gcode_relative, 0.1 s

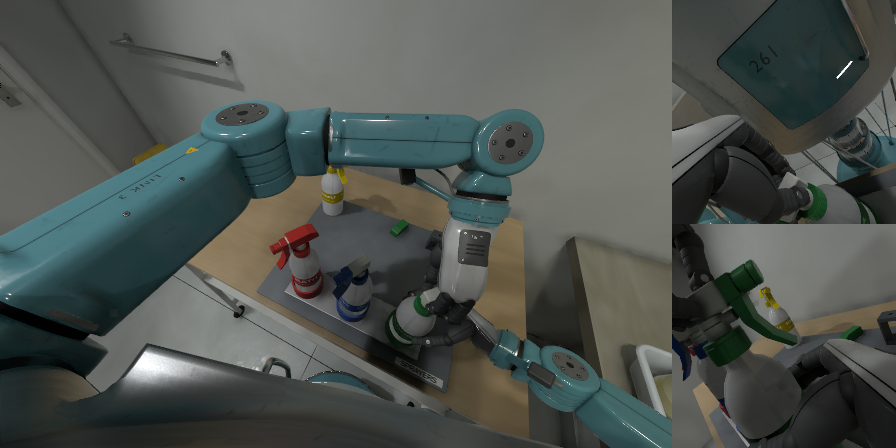R 287 -111 930, -20 93 -31, 98 21 0, 60, tips 17 7 125, 21 81 125, 4 83 125. L 282 -106 1056, -1 1 -100, 100 7 -1, 10, tips 20 -34 124, 18 -62 126, 4 -56 124. Base. Camera 129 15 1396, 61 12 -78, 20 -98 0

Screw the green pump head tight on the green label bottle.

T1 G91 G1 X0.0 Y0.0 Z0.0 A0.0 B0.0 C0.0 S45.6
T1 M100 (thumb) -0.5 -11.0 2.0
T1 M100 (index) 0.2 6.9 1.5
T1 M100 (middle) -0.3 4.4 1.0
T2 G91 G1 X0.0 Y0.0 Z0.0 A0.0 B0.0 C0.0 S0.3
T2 M100 (thumb) 2.8 10.2 5.0
T2 M100 (index) -0.8 -9.4 3.8
T2 M100 (middle) -0.3 -1.1 0.7
